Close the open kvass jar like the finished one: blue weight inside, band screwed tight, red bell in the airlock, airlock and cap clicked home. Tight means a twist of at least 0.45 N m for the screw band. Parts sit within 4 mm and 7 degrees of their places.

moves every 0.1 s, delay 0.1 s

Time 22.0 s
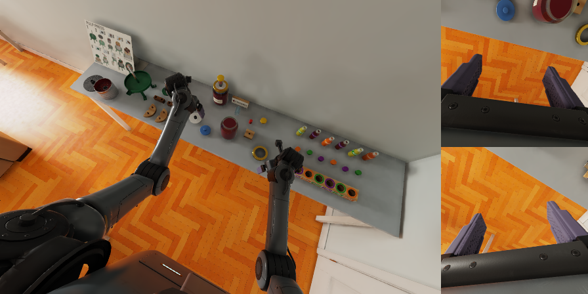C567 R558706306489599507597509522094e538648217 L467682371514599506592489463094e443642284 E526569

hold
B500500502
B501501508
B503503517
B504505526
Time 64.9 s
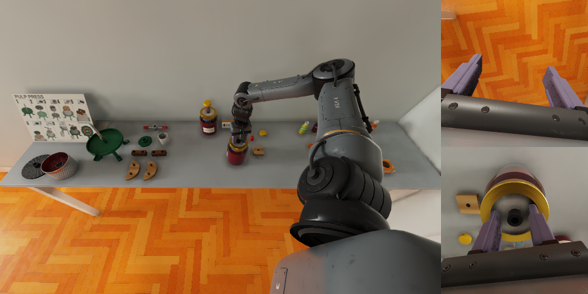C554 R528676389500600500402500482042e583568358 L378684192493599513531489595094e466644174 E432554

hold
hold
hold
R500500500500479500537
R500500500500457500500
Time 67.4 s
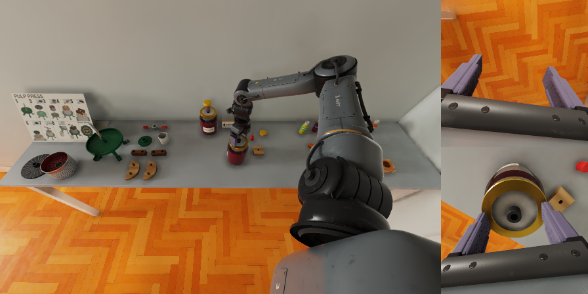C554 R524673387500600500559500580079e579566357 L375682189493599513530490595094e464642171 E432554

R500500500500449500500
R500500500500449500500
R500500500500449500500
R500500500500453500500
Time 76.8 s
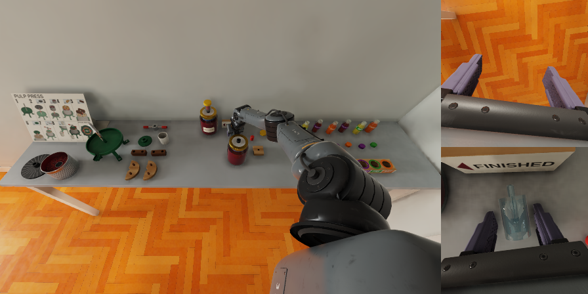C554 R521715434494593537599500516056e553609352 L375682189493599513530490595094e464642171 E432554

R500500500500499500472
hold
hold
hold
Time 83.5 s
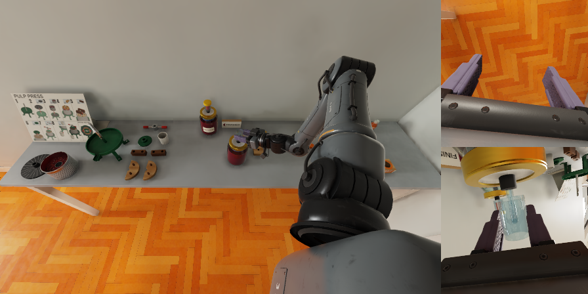C554 R522663389426538556440500420037e586564354 L375682189493599513530489595094e464642171 E432554

R500506500
R500507501
R500506499
R500507498499500499500
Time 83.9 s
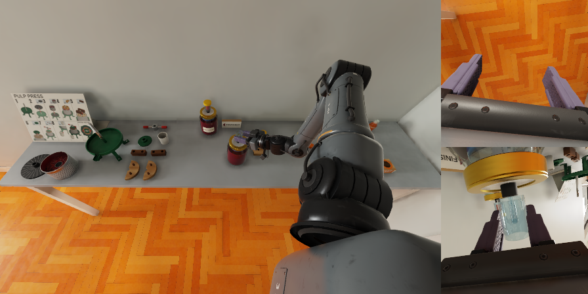C554 R522665389426537556440500420037e585567355 L375682189493599513530489595094e464642171 E432554

R500509497
R501511495499500498500
R501514494498500497500
R501516493
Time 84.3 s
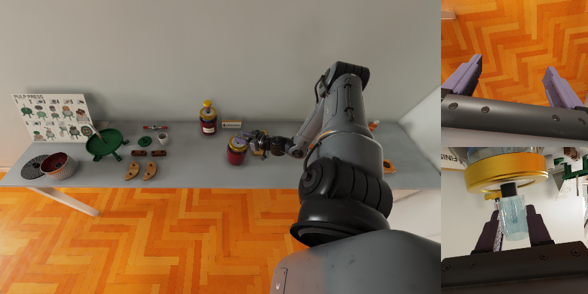C554 R522665389426537556440500420037e585568355 L375683189493599513530489595094e464642171 E432554

hold
hold
hold
R500507496498500498500
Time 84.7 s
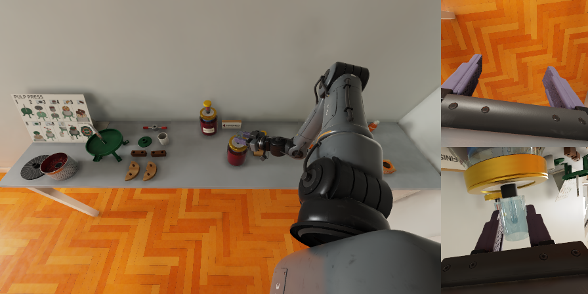C554 R522665388426537556440500420037e585568354 L375683189493599513530489595094e464642171 E432554

R500500499499500499500
R500499500
hold
hold
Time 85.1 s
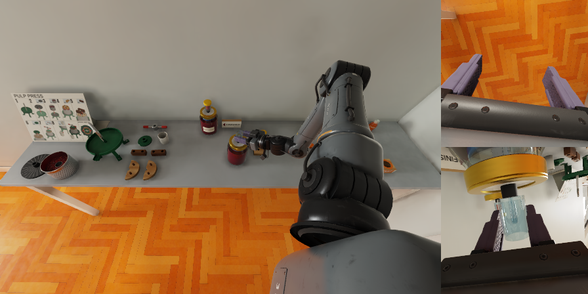C554 R522665389426537556440500420037e585567355 L375682189493599513530489595094e464642171 E432554

hold
R500500500500500500500
hold
hold
hold
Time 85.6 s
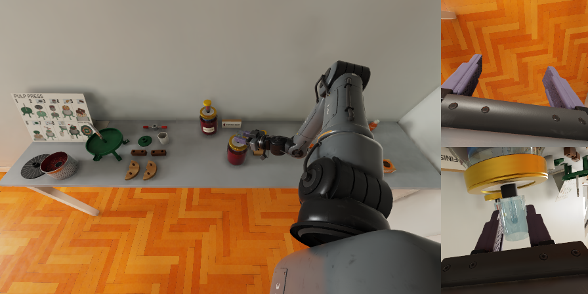C554 R522665389426537556440500420037e585567355 L375682189493599513530490595094e464642171 E432554

R500500500500500500523
hold
hold
hold
hold
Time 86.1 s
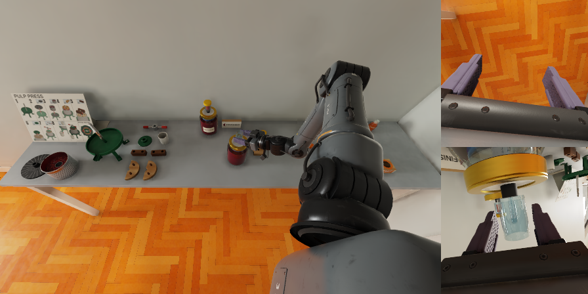C554 R522665389426537556440500420060e585567355 L375682189493599513530489595094e464642171 E432554

hold
R501500500
R508493494
R516485487
R522482484
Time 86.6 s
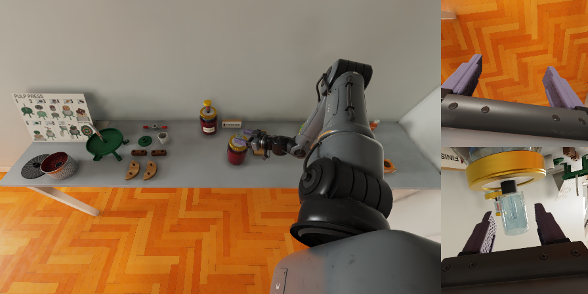C554 R525662386426537556440500420060e586564354 L375682189493599513530489595094e464642171 E432554

R522483484501499499500
R514488489513493490500
R505496496528485478500
R500500500536482473500
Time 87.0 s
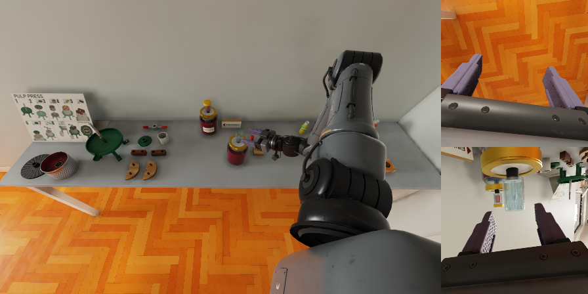C554 R532657381426538556447518417060e586559354 L375682189493599513530489595094e464642171 E432554

R499500500538481472500
R499500500538481471500
R500500500538481471500
R500500500538480471500
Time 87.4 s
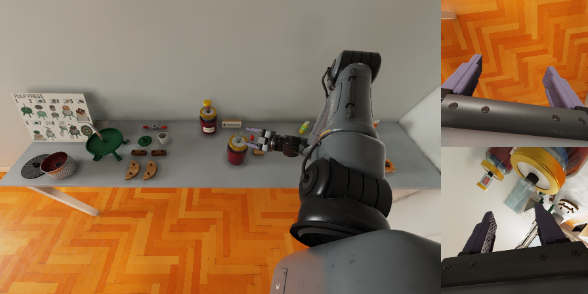C554 R531657381426538556490576436060e586559354 L375682189493599513530489595094e464642172 E432554

R500500500538480471500
R500500500538481471500
R500500500538481471500
R500500500538481471500
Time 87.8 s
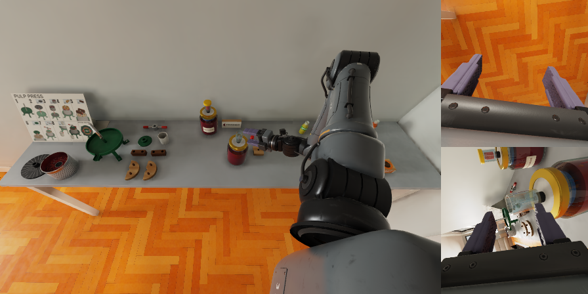C554 R531657381426538556546589500060e585559354 L375682189493599513530490595094e464642171 E432554

R500500500538481471500
R500500500538481471500
R500500500538480471500
R500500500538480471500
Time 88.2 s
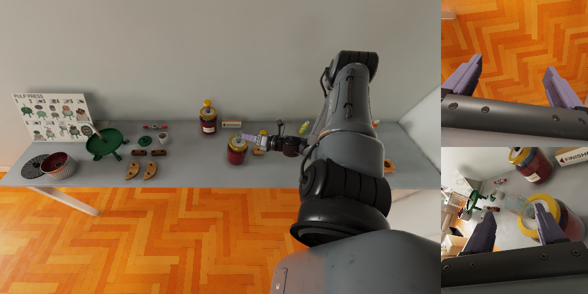C554 R531657381426538556567545559060e585560354 L375682189493599513530490595094e464642171 E432554

R501500501537481472495
R505501502524489480500
R510503504508499490500
R518507507498507494500
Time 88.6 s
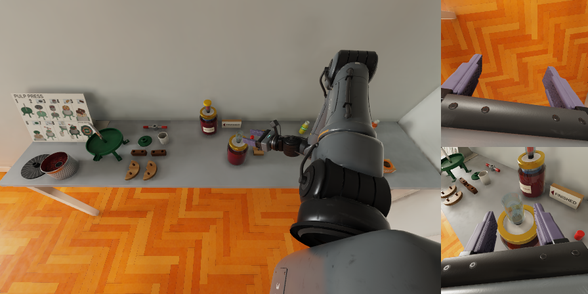C554 R534658382428539558563500578055e584559354 L375682189493599513530490595094e464642171 E432554

R524511511494511494500
R527515515492513493500
R527518517492514492500e502488497
R525520518491514493500
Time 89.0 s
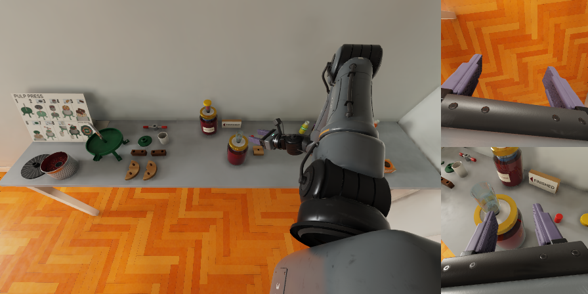C554 R545664388445553565576500565055e584555354 L375682189493599513530489595094e464642171 E432554

R522522519491514493500
R518523521491514493500
R514524522490514494500
R511524522489514495500
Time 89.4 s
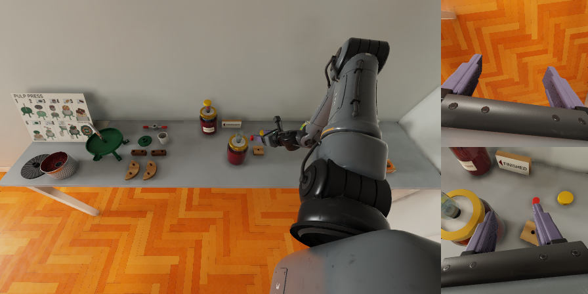C554 R553674398464566566588500548055e584552353 L375682189493599513530490595094e464642171 E432554

R508524523489514495500
R504524523489514495500
R500524522489514496500
R497523522489514496500
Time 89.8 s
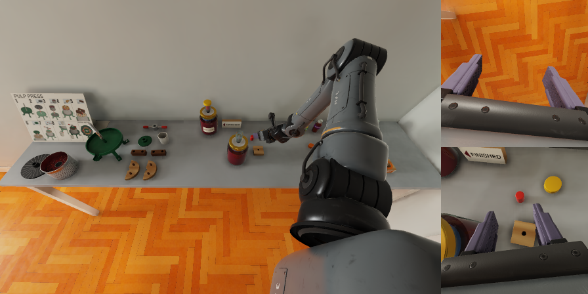C554 R555683407480577561595501531055e584554354 L375682189493599513530490595094e464642171 E432554

R495523522489514497500
R494521521489514497500
R494520519490513498500
R495517514492511499500
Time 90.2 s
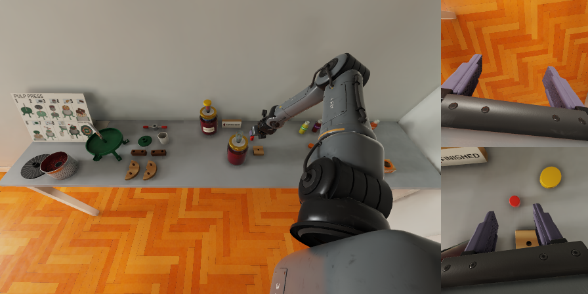C554 R552694418496587549600501508055e582568356 L375682189493599513530490595094e464642171 E432554

R497513508494507499500
R499507504497504499500
hold
R500501500500500500500
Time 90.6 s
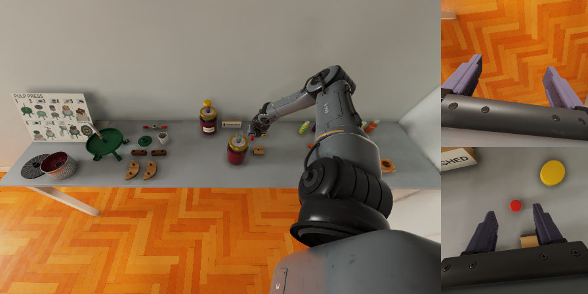C554 R551698420500590544600500500055e580573357 L375682189493599513530490595094e464642171 E432554

hold
hold
hold
R500506504500500500492
R500512507500500500481
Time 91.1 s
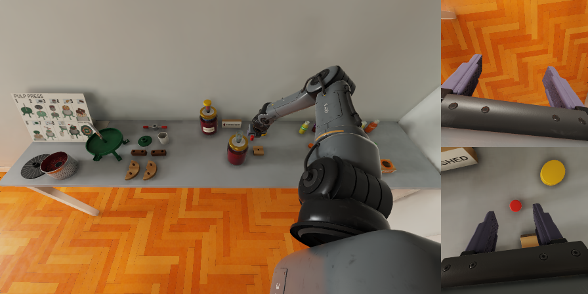C554 R551698420500590544600500500055e580573357 L375682189493599513530489595094e464642171 E432554

R500518508
R500520510
R500518510
R500514508
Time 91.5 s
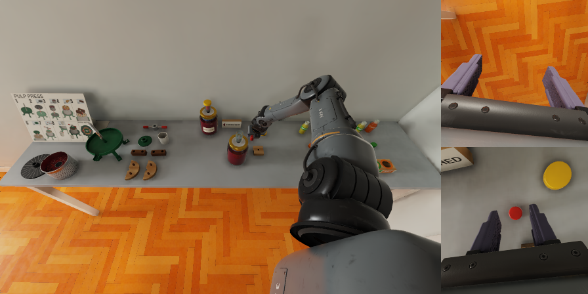C554 R551706424500590544600500500036e576584357 L375682189493599513530490595094e464642171 E432554

R501508504
hold
hold
R500500500500500500483
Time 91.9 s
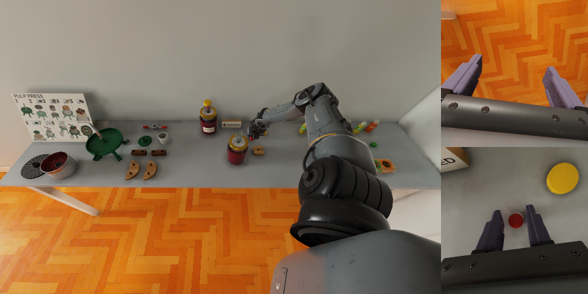C554 R551709426500590544600500500036e576586356 L375682189493599513530489595094e464642171 E432554

hold
hold
hold
hold
hold
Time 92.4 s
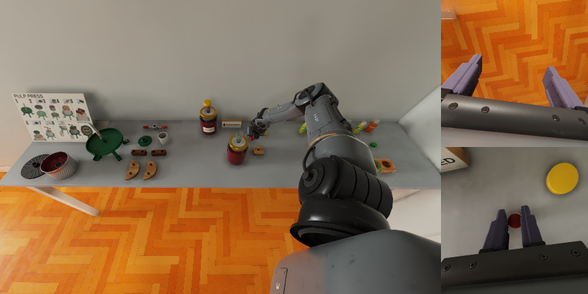C554 R551709426500590544600500500022e576586356 L375682189493599513530489595094e464642171 E432554

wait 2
R500491501
R500480500500499500500
R499467500500498500500
R498458498499497500500
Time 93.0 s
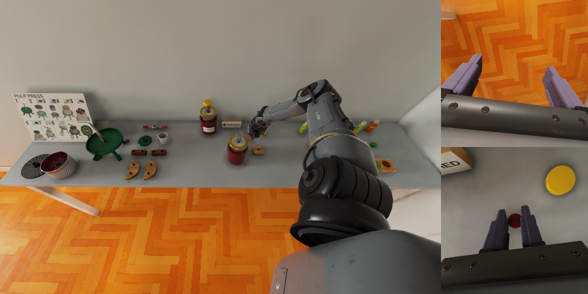C554 R551705426500590544600500501022e577582357 L375682189493599513530490595094e464642171 E432554

R495452495499496500500
R493450491500496500500
R490451488500496500500
R488452485499495500500e513463490
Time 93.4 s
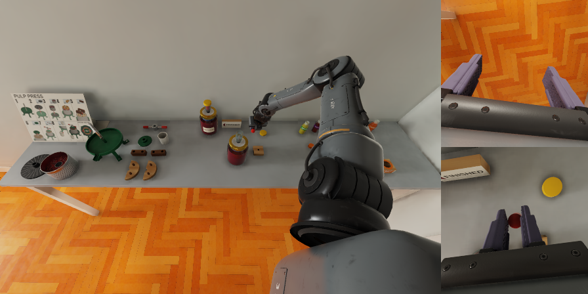C554 R549685423497590544600500506022e582564356 L375682189493599513530489595094e464642171 E432554

R484453482499495500500
R483456479500496500500
R480460475500496500500
R477462472500496500500
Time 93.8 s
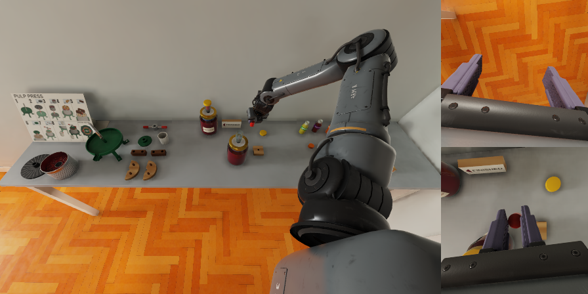C554 R542662414494590544599500514022e588545349 L375682189493599513530489595094e464642171 E432554

R475466469499496500500
R474472466499495500500
R472480465500496500500
R473488466500497500500
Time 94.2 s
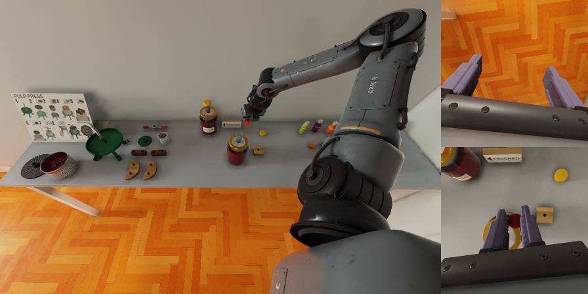C554 R533649402492590543598500520022e590538346 L375682189493599513530489595094e464642171 E432554

R479498474499497500500
R487506484
R494506493500499501500
hold
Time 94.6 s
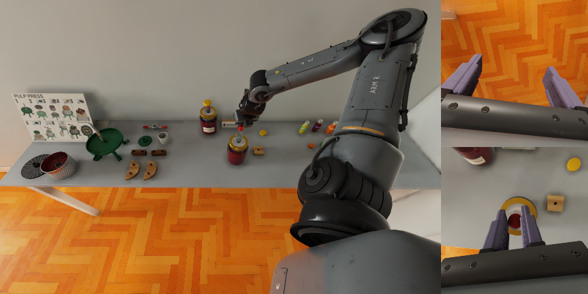C554 R524647390490590542597500523022e589539347 L375682189493599513530490595094e464642171 E432554

hold
R500506500
R500511499
R501514499
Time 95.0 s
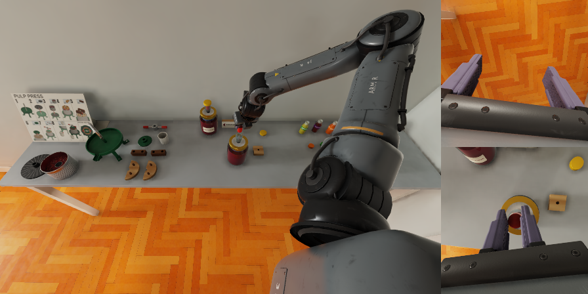C554 R523649390489590542597500524022e588541348 L375682189493599513530489595094e464642171 E432554

R501513500
R500513500
R500512500
hold
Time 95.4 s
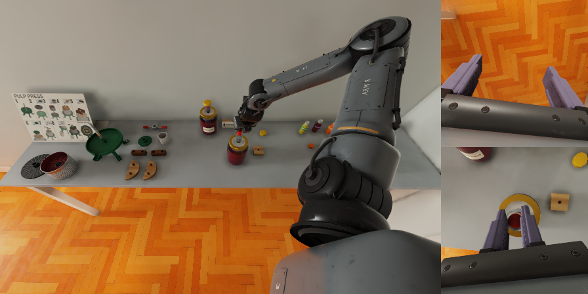C554 R523655389489590542597500524022e587544350 L375682189493599513530489595094e464642171 E432554

R500501500
R500500500
hold
R500500500500500499510
hold
